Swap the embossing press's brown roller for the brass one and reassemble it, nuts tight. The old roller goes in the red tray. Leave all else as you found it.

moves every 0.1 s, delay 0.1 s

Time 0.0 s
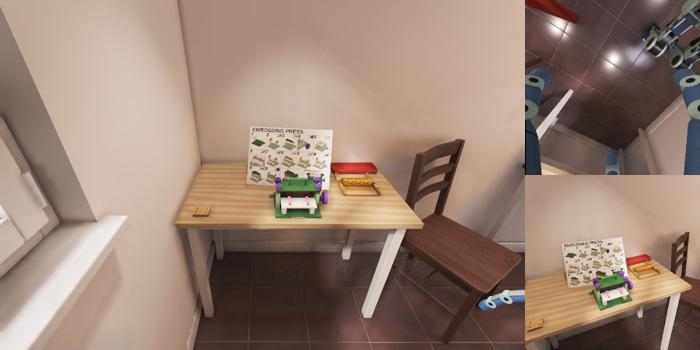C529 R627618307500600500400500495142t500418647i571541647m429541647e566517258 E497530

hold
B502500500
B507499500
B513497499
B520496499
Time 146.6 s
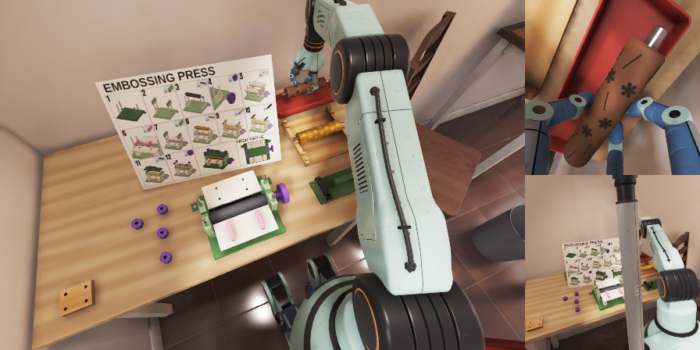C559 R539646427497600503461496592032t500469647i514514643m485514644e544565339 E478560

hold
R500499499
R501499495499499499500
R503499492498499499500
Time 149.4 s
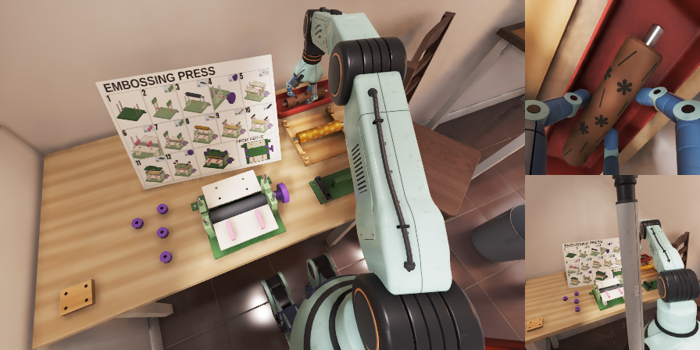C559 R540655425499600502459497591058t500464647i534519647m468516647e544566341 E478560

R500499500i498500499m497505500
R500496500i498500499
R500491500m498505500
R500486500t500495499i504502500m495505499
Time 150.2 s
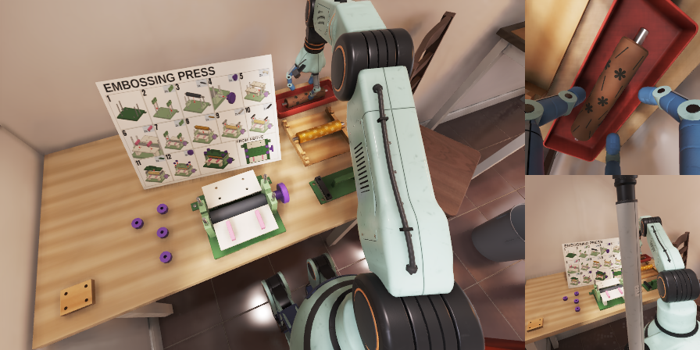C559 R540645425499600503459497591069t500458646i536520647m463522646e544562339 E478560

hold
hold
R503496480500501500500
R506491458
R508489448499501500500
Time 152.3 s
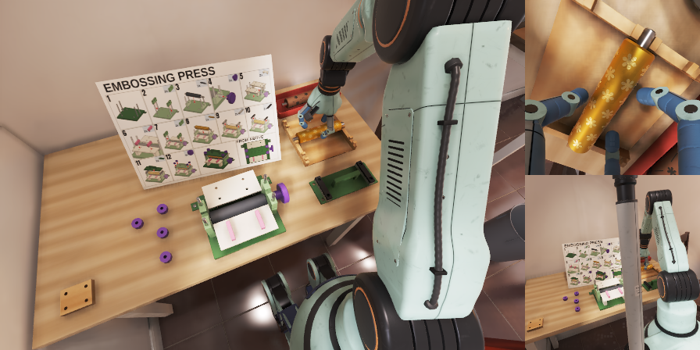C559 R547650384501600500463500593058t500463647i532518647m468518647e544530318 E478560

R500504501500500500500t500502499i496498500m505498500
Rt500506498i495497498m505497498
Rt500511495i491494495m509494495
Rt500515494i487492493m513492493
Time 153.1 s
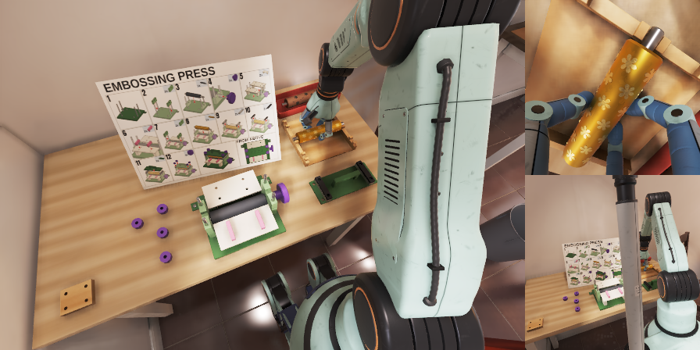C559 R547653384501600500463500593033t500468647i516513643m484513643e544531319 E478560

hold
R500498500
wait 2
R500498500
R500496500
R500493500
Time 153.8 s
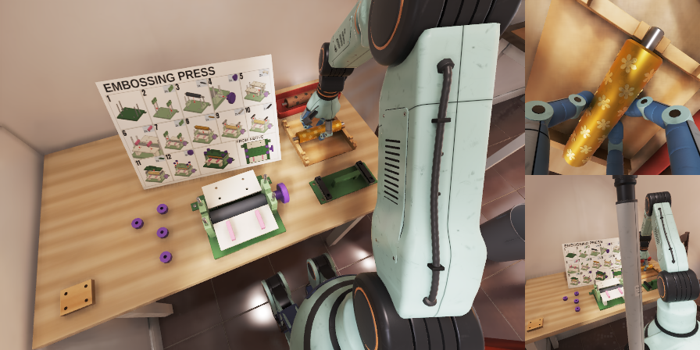C559 R547653384501600500463500593032t500468647i515513643m485513643e544531319 E478560

R500489500
R500485500
R500480500
R500476499
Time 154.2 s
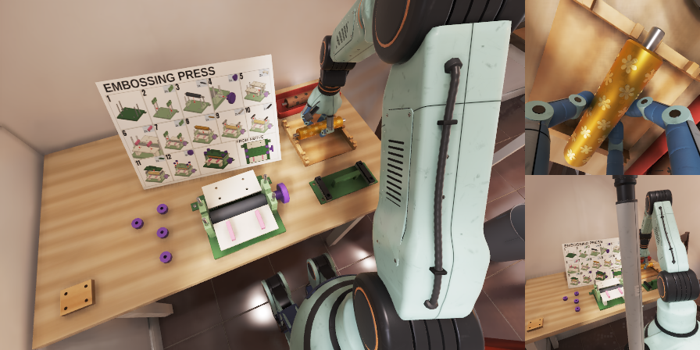C559 R547648384501600500463500593032t500468647i515513643m485514643e544529317 E478560

R500483499
R500493500
hold
hold
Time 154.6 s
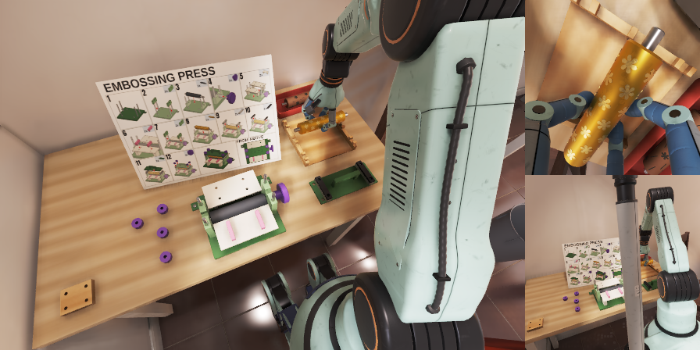C559 R547642384501600500463500593032t500468647i515513643m485514643e544526314 E478560

R491490480
R483481461
R480477454
R481478454
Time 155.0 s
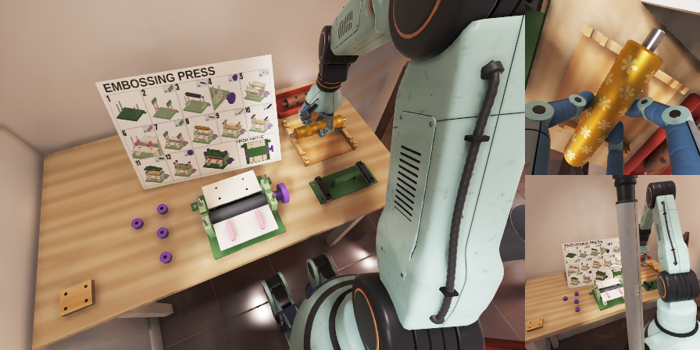C559 R542638374501600501463500593032t500469647i515514643m485514644e543521308 E478560

R481478456
R480478455
R480478454
R479478456
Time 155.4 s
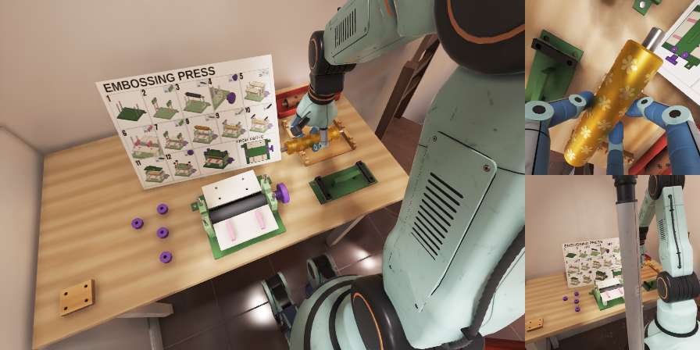C559 R533629354501600501463500593032t500469647i515514643m485514644e541511290 E478560

R472481461
R464486467
R459491470498500500500
R457496471
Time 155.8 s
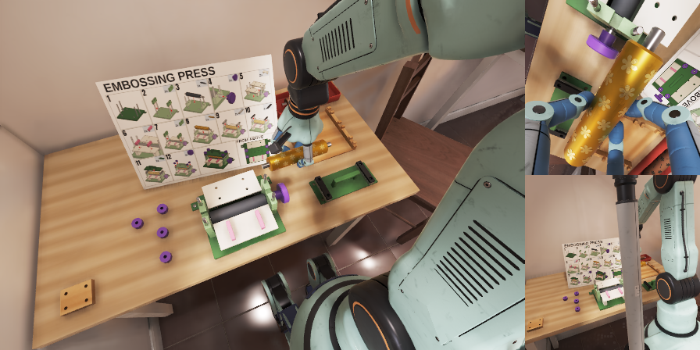C559 R519622338501600501463500593030t500469647i513513643m487514643e542505274 E478560

R456499471
R455499471
R455499471
R456500472
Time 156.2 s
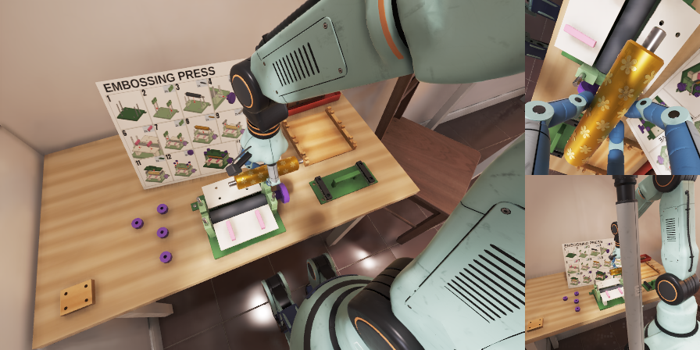C559 R500621326502600500464501593030t500469647i513513643m487513643e541504272 E478560

R462504475
R470510481
R482520489
R493526496
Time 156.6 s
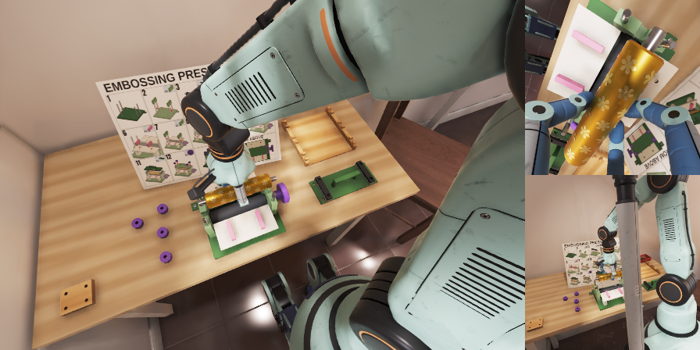C559 R485625316502600500463500593030t500469647i513513643m487513643e537506274 E478560

R499518499
R500505500
R500499499
hold
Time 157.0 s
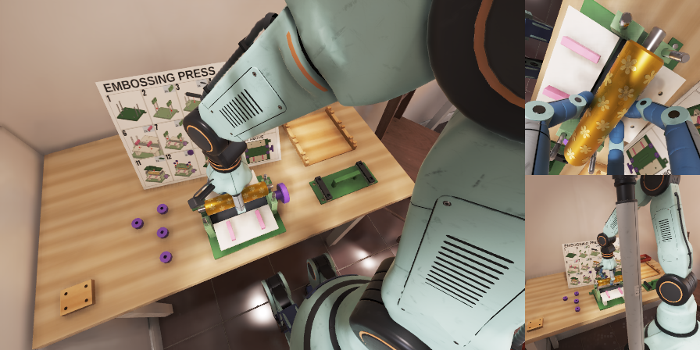C559 R484632316501600500464501593030t500469647i513513643m487514643e532507278 E478560

R500499500
R500502500501500498500
R499506500502500497500
R499507500
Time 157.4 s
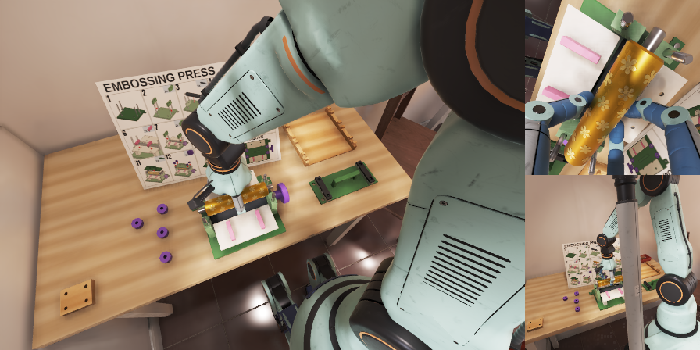C559 R484633315503600501463500593030t500469647i513513643m487514643e532508278 E478560

R500506501
R501506500
R500506500
R500506500
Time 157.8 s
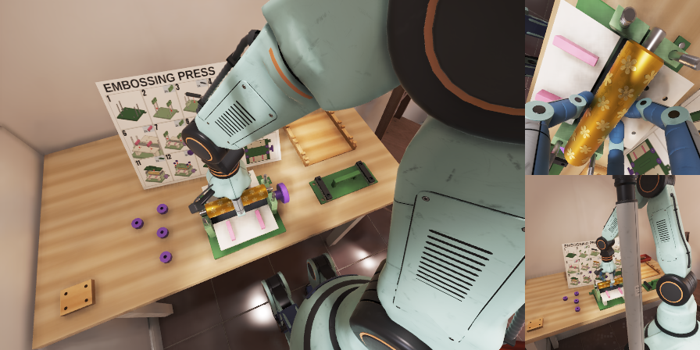C559 R484636316504600501463500593030t500469647i513513643m487514643e529509280 E478560

R500506500
R500505500
R500504500
R500503500
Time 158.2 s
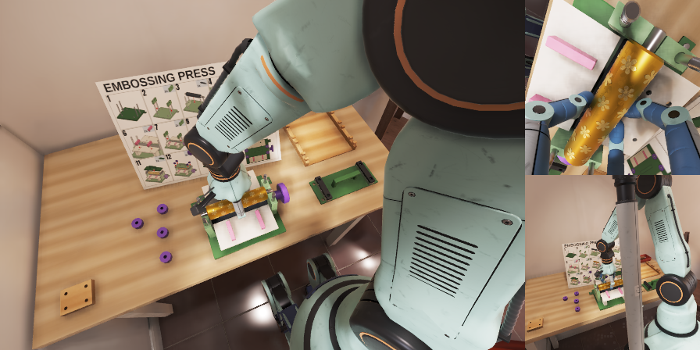C559 R484639316504600501463500593030t500469647i513513643m487514643e527510282 E478560

R500502500
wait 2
R500501500t500512496i497495498m503495498
Rt500504499i499498499m501498499
Rt500499500i501500500m499500500
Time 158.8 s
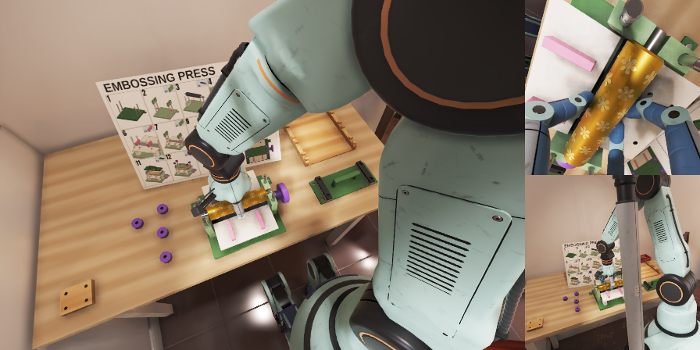C559 R484641316504600501463500593030t500469647i513514643m487514643e527510282 E478560

R500500500t500497500i503501500m497501500
Rt500495500i505502501m495502501
Rt500487500i521508503m480508503
Rt500490500i521507503m479507503
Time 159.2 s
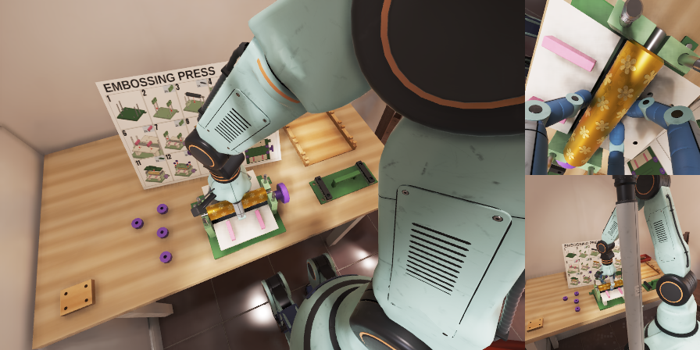C559 R484641316504600501463500593039t500464647i516516643m483516643e527510282 E478560

Rt500496499i516505502m484504502
Rt500501500i507501501
Rt500502500
hold
hold
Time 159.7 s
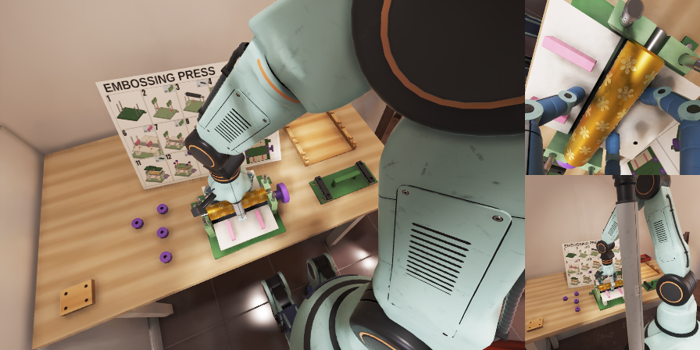C559 R484641316504600501463500593067t500458647i536521646m465521646e527510282 E478560

R500485500
R501470500t500494500i506503500m494503500
R504462500t500482500i516509500m484509500
R508462501500502499500t500482500i516509500m484509500
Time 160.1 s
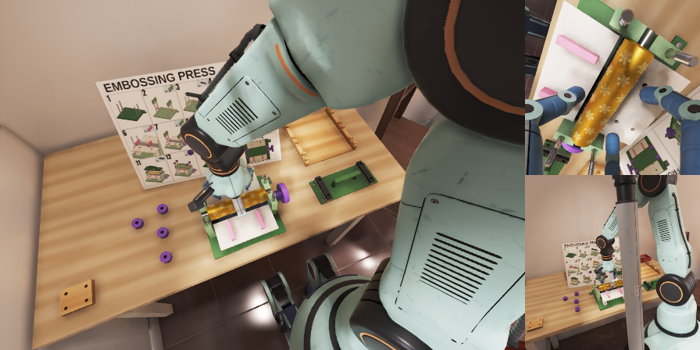C559 R484632316503600502463500593074t500454647i539522647m461522646e531508279 E478560

R522471506500515500500
R537483510500528501500m495503500
R548492512500534501500
R552498513501534500500
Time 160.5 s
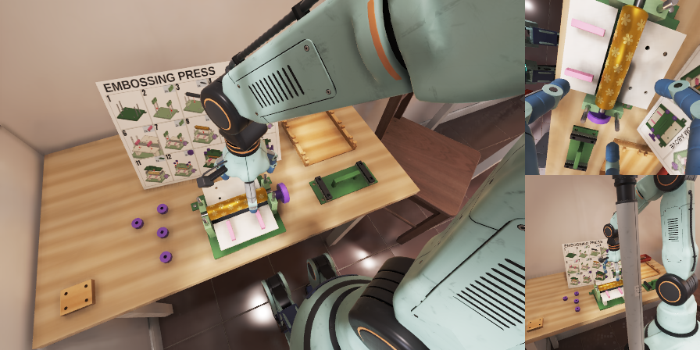C559 R496621319502600501491499600105t500439647i552530647m448530646e541504270 E478560

R554501513501534500500
R553503513500534500500
R550510513500535500500
R546519512501534499500
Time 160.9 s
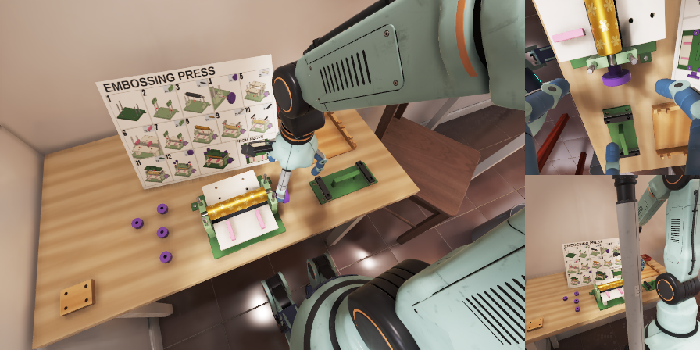C559 R519622324501600500542500591106t500439647i552530647m447531647e546503263 E478560

R541530511501534499500
R535538509500534500500
R526543506500535500500
R516541504500532499500
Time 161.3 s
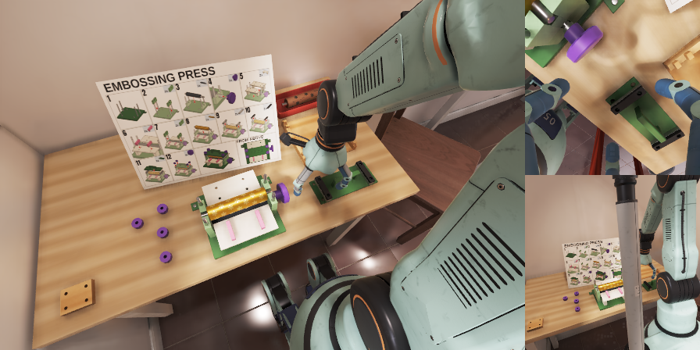C559 R536635328500600499582501558106t500439647i553530647m447531647e543504271 E478560

R507526502501519499500
R502509500501506500500
hold
hold
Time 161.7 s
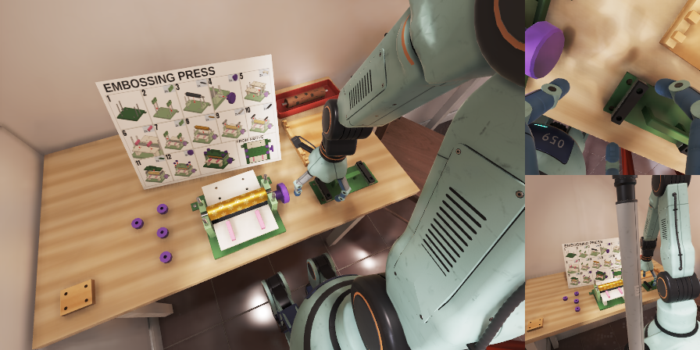C559 R539644329500600500593500536106t500439647i553530647m447531647e542508283 E478560

R500510502501500499500
R501519502
R501521501
R500518500t500507500i495497500m505497500
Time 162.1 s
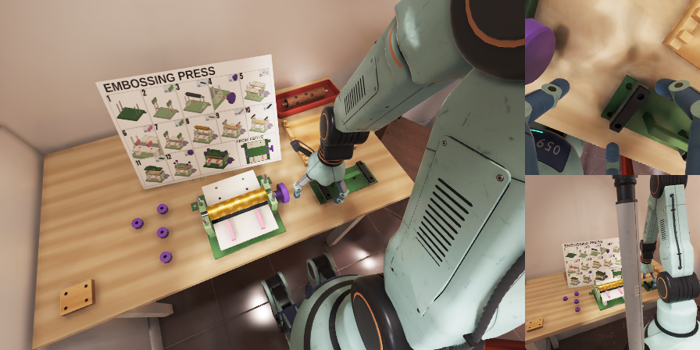C559 R539650329501600500593499537106t500439647i553530647m447531647e542509287 E478560

R500515500t500513500i489494500m510494500
R500511500m510494500
R500507500t500507500i496497500m509495500
Rt500503500i501500500m500501500
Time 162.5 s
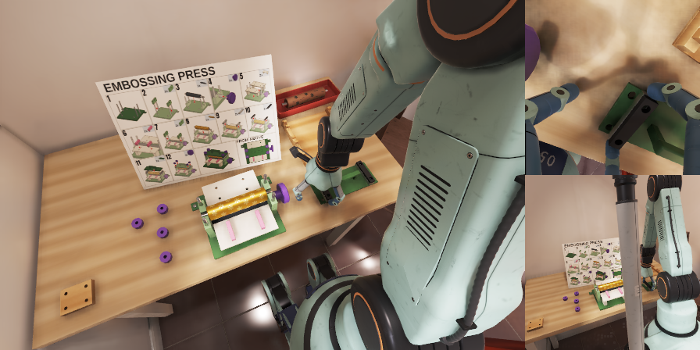C559 R539656329501600500593499537086t500451647i545526647m455525647e541513294 E478560

Rt500503500i500501500m499501500
Rt500497500i492496500m507496500
Rt500500499i487493499m513493499
R501500500t500501500i487493499m513493499
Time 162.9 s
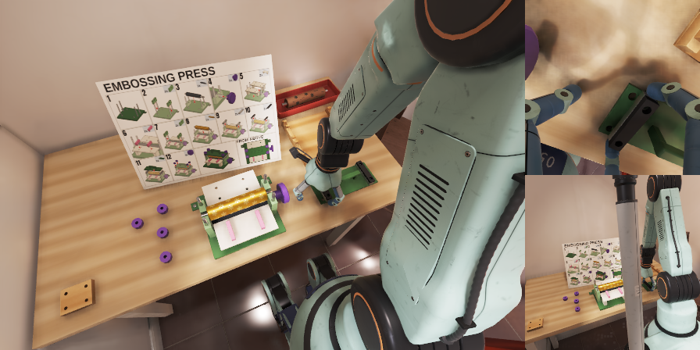C559 R539656329501600501593499537084t500452647i544524647m456524647e540513294 E478560

Rt500503500
R501500501
hold
hold
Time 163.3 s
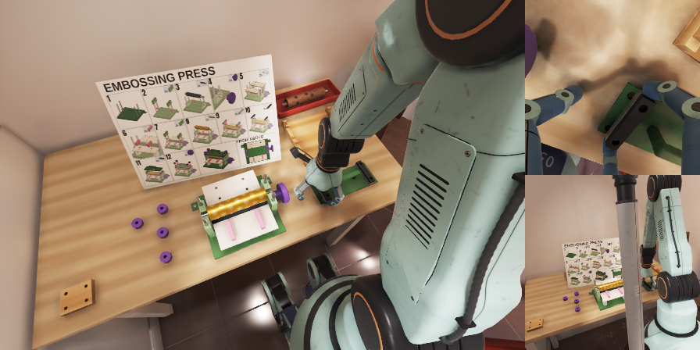C559 R540656329501600501593499537079t500454647i543521647m456521647e541513295 E478560

R501498500
R501495500
R500491500
R500488500
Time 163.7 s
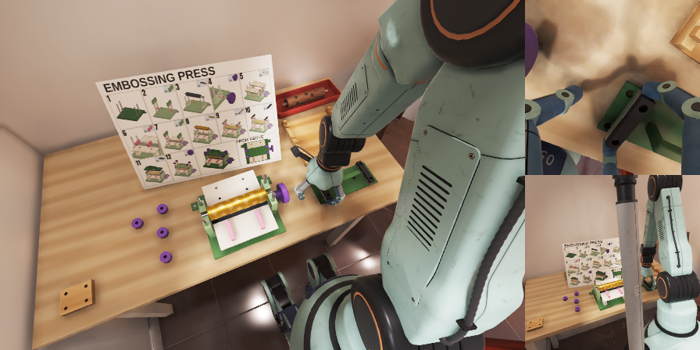C559 R540654329501600501593499537079t500454647i543521647m456521647e541512293 E478560

R500483500
R500481500
R500488500
hold
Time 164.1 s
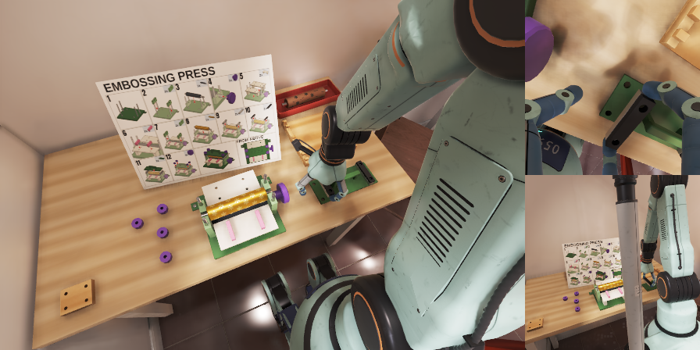C559 R540647330501600501593499537079t500454647i544521647m456521647e542509287 E478560

hold
hold
hold
R495482498
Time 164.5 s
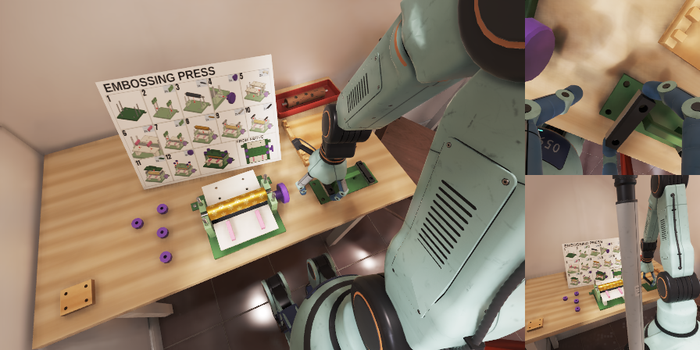C559 R540647330501600501593499537079t500454647i544521647m456521647e542509286 E478560

R489465496
R481461493
R475464492500500499500
R472467491
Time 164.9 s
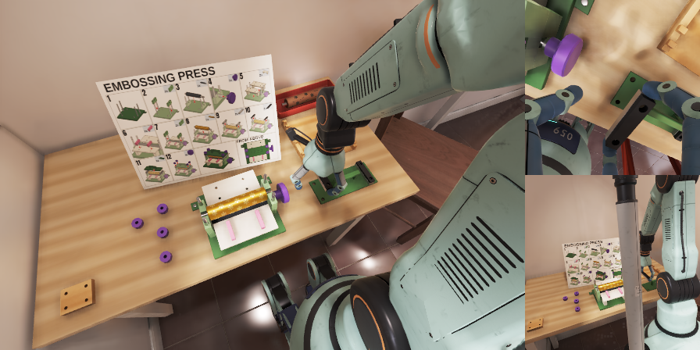C559 R534634328501600501593499536079t500454647i544521647m456521647e543505273 E478560

R470470490
R466477489
R463485488
R460492487500500500500
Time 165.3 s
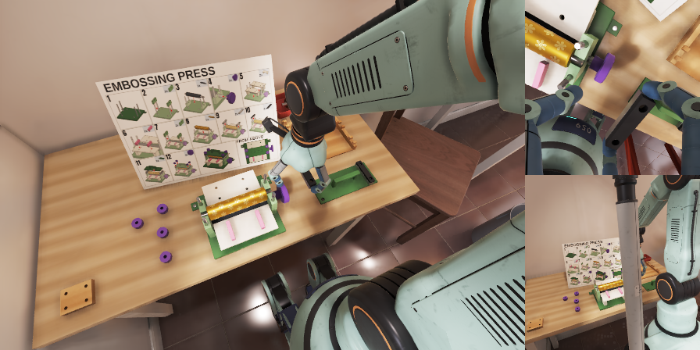C559 R520622323502600501593497536079t500454647i544521647m456521647e546503262 E478560

R458497486
R456500486
R456500486499500500500
R456500485
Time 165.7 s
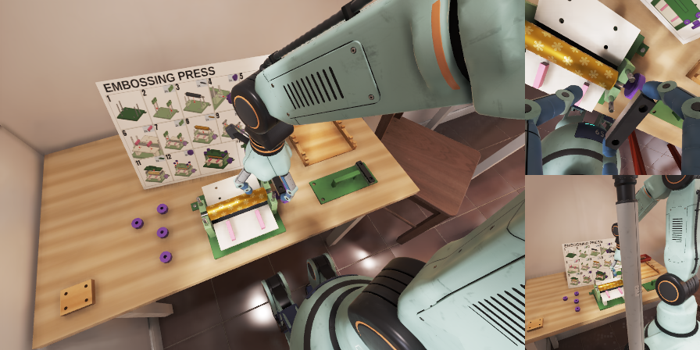C559 R502620317503600502593496536079t500454647i544521647m456521647e546503265 E478560

R456500486
R456500485500500500500
R456500485
R456500486
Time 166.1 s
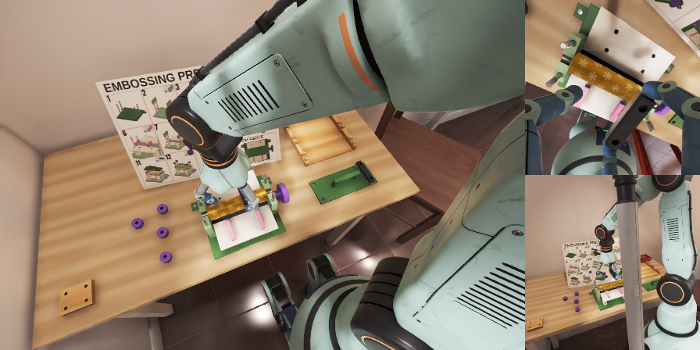C559 R483620311505600502593495536079t500454647i544521647m456521647e539505271 E478560

R456501486
R460503487
R465505488
R479504493
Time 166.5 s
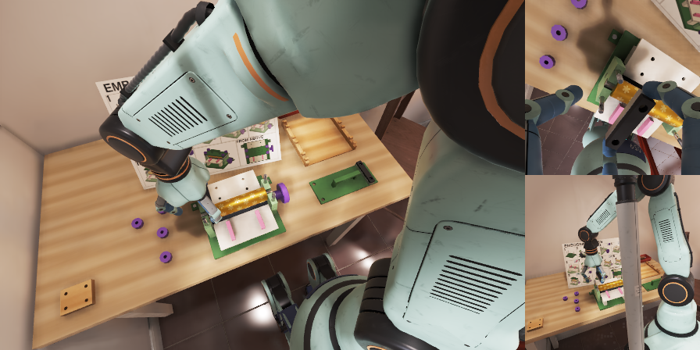C559 R464621305505600502593495536079t500454647i544521647m456521647e529508275 E478560

hold
R500499500
hold
hold
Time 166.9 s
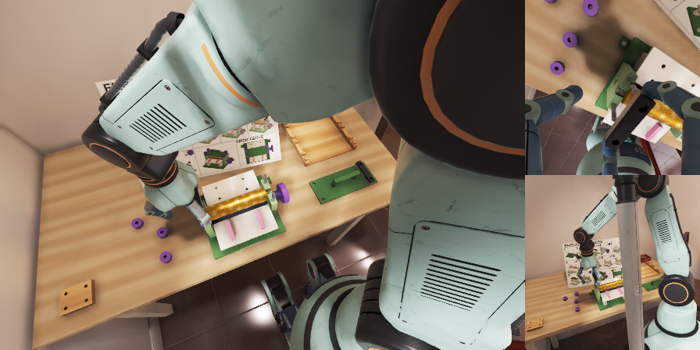C559 R461621304504600502593496536079t500454647i544521647m456521647e525509276 E478560

hold
R500505500
R500510500
R500510501
R500508501
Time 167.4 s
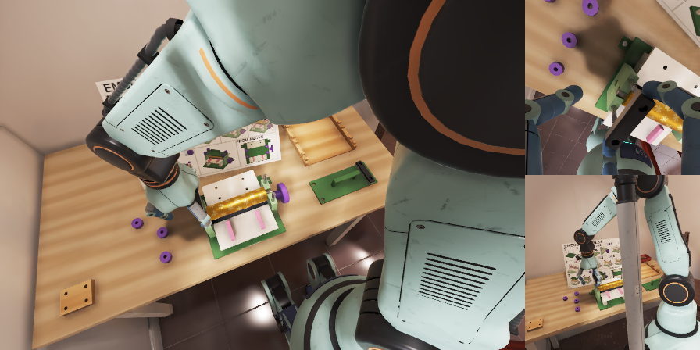C559 R461624304504600502593496536079t500454647i544521647m456521647e524509277 E478560

R500506500
R500504500
R500503500
R501502500
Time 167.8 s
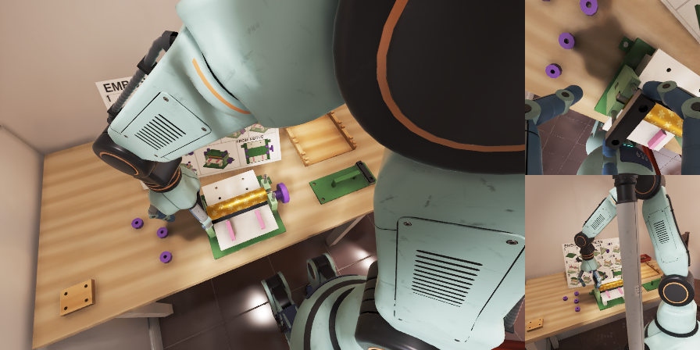C559 R461627304504600502593496536079t500454647i544521647m456521647e522510278 E478560

hold
R500500500
hold
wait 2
R500503500
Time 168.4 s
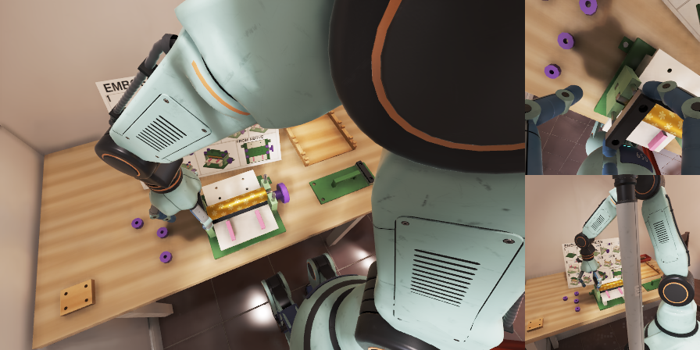C559 R461627304504600502593496536079t500454647i544521647m456521647e522510278 E478560

R500506500
R500507500
R500506500
R500507500
